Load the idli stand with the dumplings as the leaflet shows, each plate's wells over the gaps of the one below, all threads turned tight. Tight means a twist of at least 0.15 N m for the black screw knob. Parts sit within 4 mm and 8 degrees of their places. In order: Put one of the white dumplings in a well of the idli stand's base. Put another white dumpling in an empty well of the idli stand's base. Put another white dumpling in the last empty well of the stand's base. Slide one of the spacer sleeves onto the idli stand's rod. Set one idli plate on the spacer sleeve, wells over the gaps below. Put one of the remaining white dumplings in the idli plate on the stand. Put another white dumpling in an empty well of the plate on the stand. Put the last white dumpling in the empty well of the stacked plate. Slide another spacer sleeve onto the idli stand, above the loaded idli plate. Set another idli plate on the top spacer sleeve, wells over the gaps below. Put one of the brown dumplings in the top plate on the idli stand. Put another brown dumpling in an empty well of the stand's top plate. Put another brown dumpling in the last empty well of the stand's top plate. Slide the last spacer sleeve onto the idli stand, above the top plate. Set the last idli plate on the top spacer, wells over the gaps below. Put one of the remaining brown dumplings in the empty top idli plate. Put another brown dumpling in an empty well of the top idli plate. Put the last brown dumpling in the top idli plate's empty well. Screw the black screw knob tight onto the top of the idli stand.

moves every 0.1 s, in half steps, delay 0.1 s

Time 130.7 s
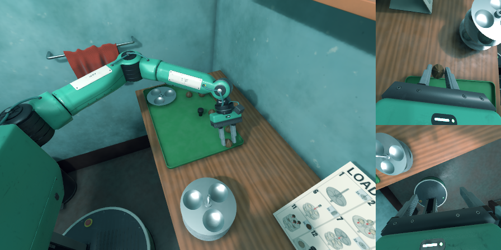C548 R485601244499600500515500401110e458562155 L534647356514585449403501475033e438593419

L463466401500520500500
L464466402500520500500
L464466402500520500500
L464466402500520500500
L466474404499518502500
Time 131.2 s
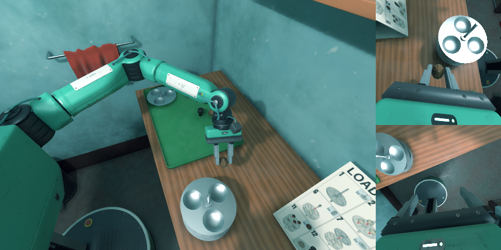C548 R485602244499600500515500401110e458562156 L525638329504585448400500493033e444589412

L470484405497518500500e537492455
L477496418498516499500e530492460
L486508442
L494510466
L497504487
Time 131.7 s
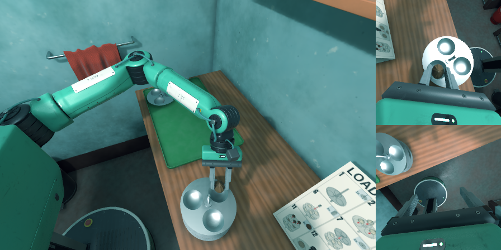C548 R485602244499600500515500401110e458562155 L519637308497585447400500506033e452586403

hold
hold
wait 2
L497514503
L497530503
L496532502
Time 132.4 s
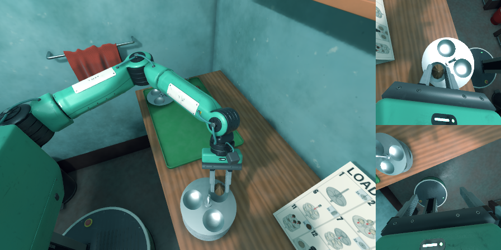C548 R485602244499600500515500401110e458562155 L519638307497585447400500506033e453587402

L497526500500500500504
L497514500
L497502500500500500503
hold
L499498502500500500507
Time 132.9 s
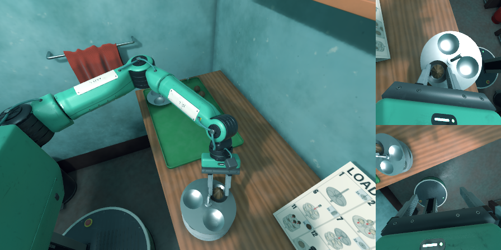C548 R485602244499600500515500401110e458562155 L519644307497585447400500506040e453590402

hold
L497498503
L499490520
L500482541500498500500
L503474568500490500500
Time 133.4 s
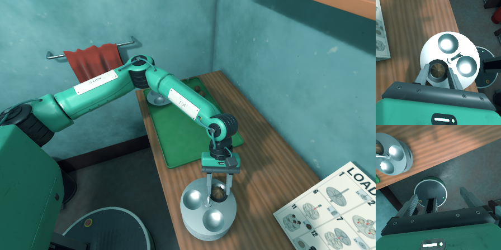C548 R485602244499600500515500401110e458562155 L519644309497585447400500506047e452590403

L504470586500480500503
L505472598500472500500e451484553
L506480602500468500500e445486553
L508490603500468500500e445496550
L507500604500468500500e450502544
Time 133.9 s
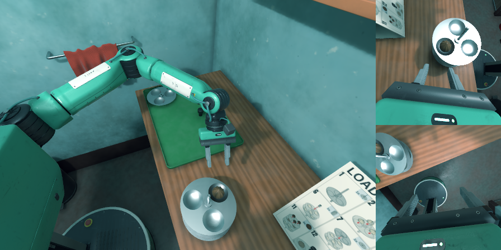C548 R485602244499600500515500401110e458562155 L521637332508585447401500486050e440587416

L507510604500468500500e450506542
L506516602500468500500e451508537
L506520602500470500500
L506522602502470501500
L505522603502468501500
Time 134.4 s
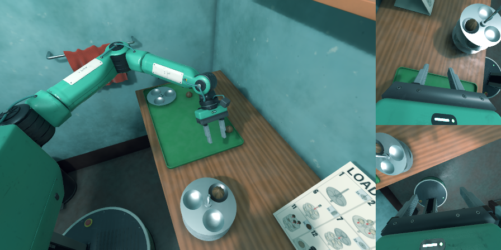C548 R485602244499600500515500401110e458562155 L523640361523584452410500457050e426588428

L505520603501468498500
L505520603501470498500
L506520602500470500500e473502514
L506520602500468500500
L505520603501468498500
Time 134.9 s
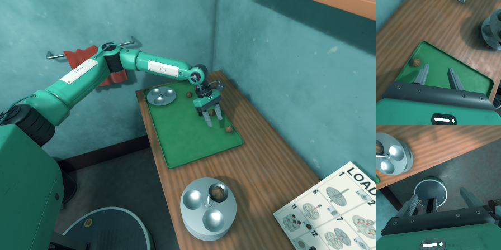C548 R485601244499600500515500401110e458562155 L525647389535585460426499433050e415591434

L504522605501468498500
L505520600502470501500
L505520598502470501500
L505522588500472500500
L503526559501482498500
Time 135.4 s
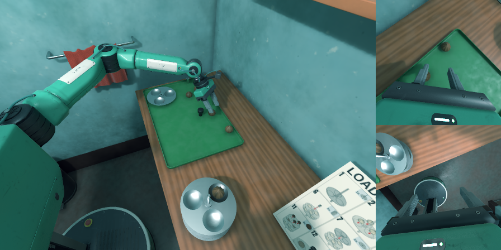C548 R485601244499600500515500401110e458562155 L527653418545585473449499414050e409594437

L498528530501492498500
L498516509
L499504502
hold
hold
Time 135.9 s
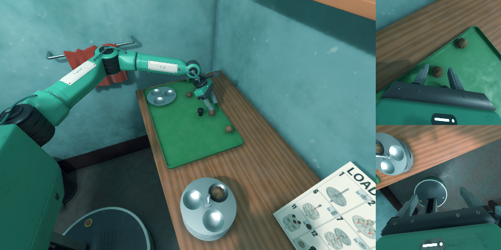C548 R485602244499600500515500401110e458562155 L528659427548585476456500410050e409596437

hold
hold
L498496496
hold
hold
L498496499
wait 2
L497512497
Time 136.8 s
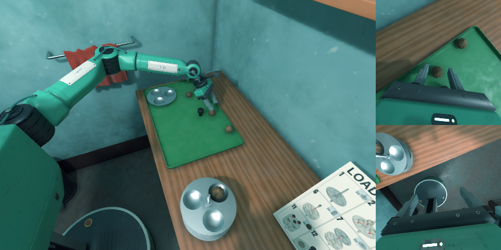C548 R485601244499600500515500401110e458562155 L528659426548585477456500410050e409596437

L494528498500498500500e505502497
L494536498
L496532499
L497530500
L498524499
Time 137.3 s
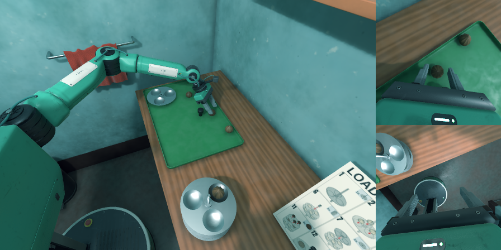C548 R485601244499600500515500401110e458562156 L527666426548585477457500410050e409597437

hold
hold
hold
L498498499500500500497
hold
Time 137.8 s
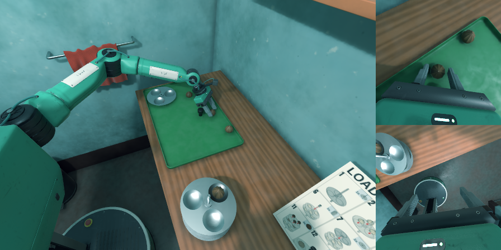C548 R485601244499600500515500401110e458562156 L527669426548585477457500410050e410599437

L498498499502500501497
hold
L497496497500500500497
L497498497
L498498499500500500497
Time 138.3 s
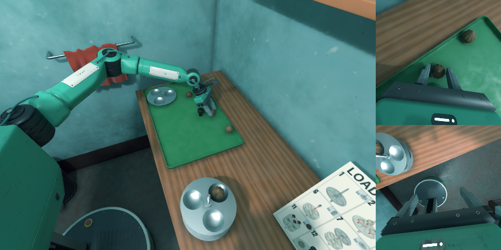C548 R485602244499600500515500401110e458562156 L527669426548585477457500410042e410599437

hold
L498498499501500498497
hold
L498486499500500500500
L498466499500500500497
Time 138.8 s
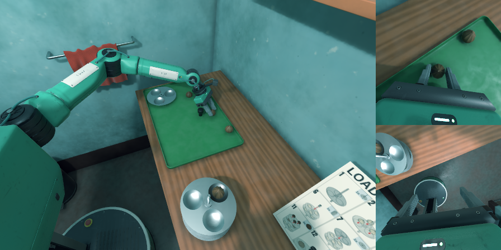C548 R485602244499600500515500401110e458562156 L527669426548585477457500410038e410599437

L496442489
L492424472
L484428448500500500497
L476450423
L473468407
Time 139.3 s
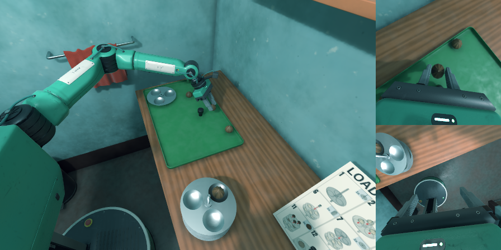C548 R485601244499600500515500401110e458562156 L526655421548585478457500410036e406594438

L473476402e494480501
L471480400499500502497e501482498
L469482399e505482497
L471482400500502500500
L471482400
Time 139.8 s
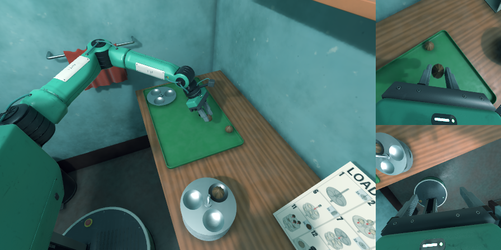C548 R485602244499600500515500401110e458562156 L518649395548585477457500410034e404589438

L470480402
L470480402500500500497
L471480403e535480483
L471482400e541476479
L471482400e542476478
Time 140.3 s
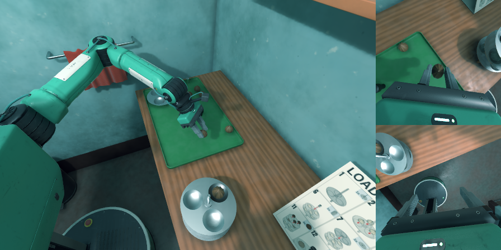C548 R485601244499600500515500401110e458562156 L510644368548585478457501410033e409585436

L471480403e546478473
L471480403e551480470
L470480402e555478465
L470482402e557474459
L471482400e560474453
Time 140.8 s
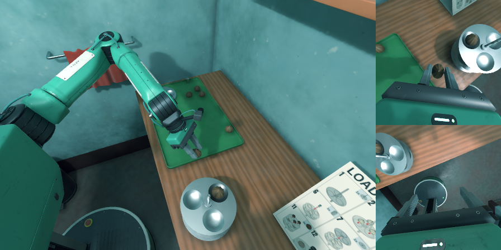C548 R485601244499600500515500401110e458562156 L503639341548585477457500410033e422578428

L471480403e561476449
L471482403e563474440
L479486407e562478437
L493494408e563484433
L510504428
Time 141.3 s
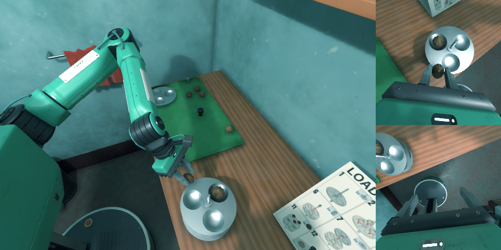C548 R485602244499600500515500401110e458562156 L496635314548585477457500410033e438571413

L521512455
L520510483
L508502496
L500498500
hold
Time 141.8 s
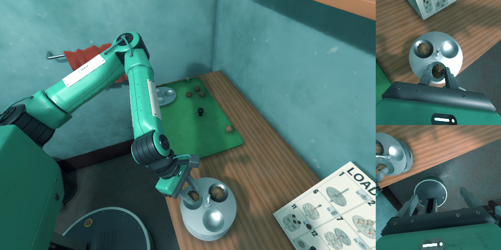C548 R485602244499600500515500401110e458562156 L500637303547585477457500410033e447571404

hold
hold
hold
L496500505
hold
hold
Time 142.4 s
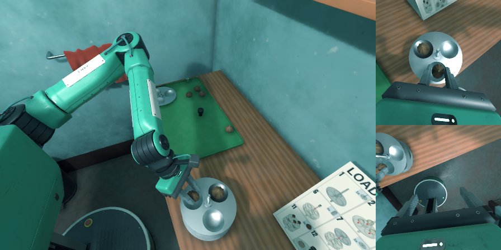C548 R485602244499600500515500401110e458562155 L499638303548585477456500410033e447571404

hold
L497512500
L496526499
L496530499
L497524500500500500503
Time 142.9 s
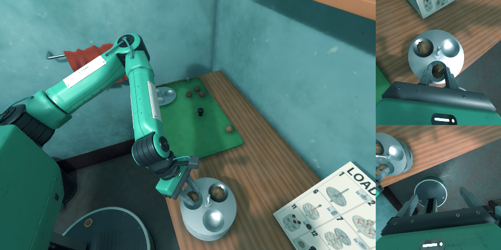C548 R485602244499600500515500401110e458562155 L499641303548585477457500410033e448573404

L497514500
L497504500500500500504e501498498
hold
L497498500500500500508
L499498502
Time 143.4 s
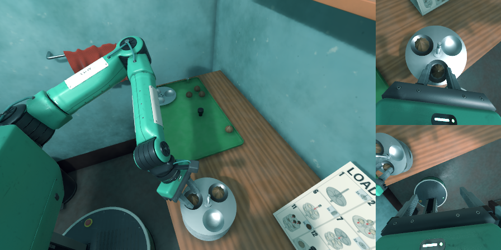C548 R485602244499600500515500401110e458562155 L499644303547585477456500410039e449574403

L497494503
L486480507
L476464516498498499503
L486460545500492497500
L502468572500486500500e453488547
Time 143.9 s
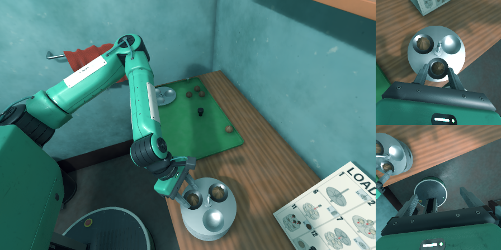C548 R485602244499600500515500401110e458562155 L497640305548585477457500410050e446572406

L525490589500484500500e453504550
L544510594500484500500e460518545
L553520593502486501500e468520536
L554520592502486501500
L553520593500484500500
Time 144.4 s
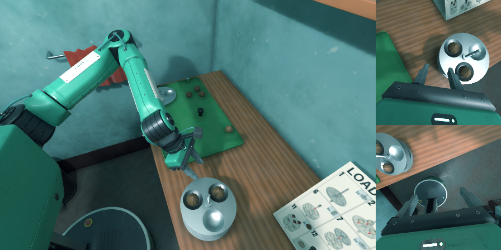C548 R485602244499600500515500401110e458562155 L505639328550585484469500405050e435574418

L551518595498484499500
L551520595500484500500e482520519
L553520593501486498500e486514514
L552518590501486498500e487512513
L551518592500484500500
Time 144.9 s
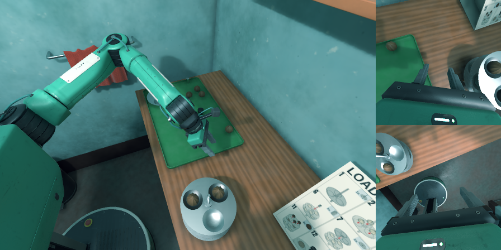C548 R485601244499600500515500401110e458562155 L520645353552585491483500401050e428580425

L553520593500484500500
L553520593501486498500
L551518592501486498500
L551518592501484498500e514512493
L551518589501484498500
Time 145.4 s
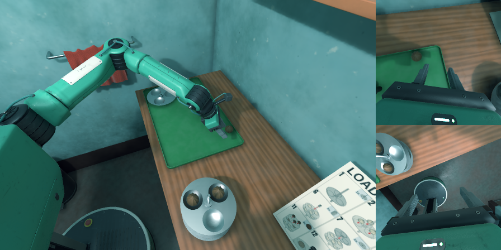C548 R485602244499600500515500401110e458562155 L535651379553585498497500400050e427585427

L546518580500486500500
L531524554500492500500
L515528528501496498500
L504518511
hold
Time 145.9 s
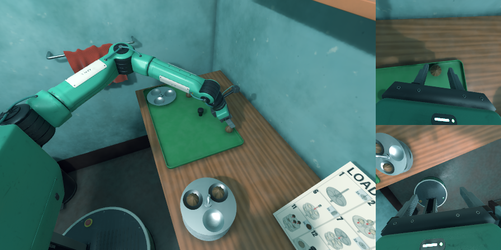C548 R485602244499600500515500401110e458562155 L546658397552585504507500400050e430589425

hold
hold
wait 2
L500498497
L498496496
hold
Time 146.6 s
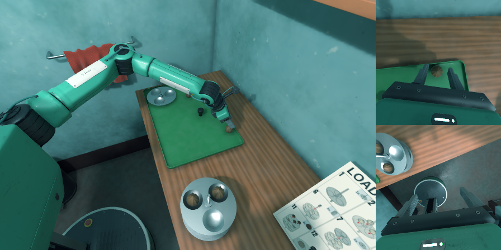C548 R485602244499600500515500401110e458562155 L546659397553585504507500400050e430589425

hold
L498498499
hold
L498506499
L497522500
L497534500
